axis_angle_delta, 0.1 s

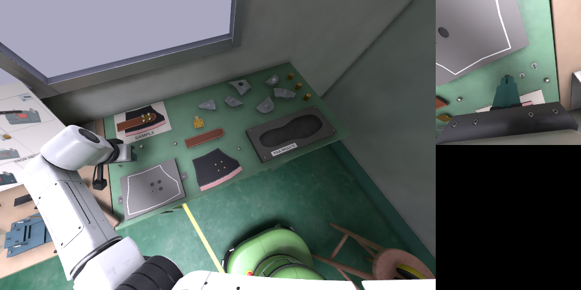R 771 405 37, 20 -5 -98, 26 97 0, 3. Base. Head -22 67. Camera 496 173 552, 36 -15 -92, -38 -93 0

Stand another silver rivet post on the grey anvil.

position: -1.3 -0.7 3.4; rotation: -0.88 0.13 -0.46 0.1; gripper: 0.0
base: 0.0 0.0 0.0
head: 0.1 0.0
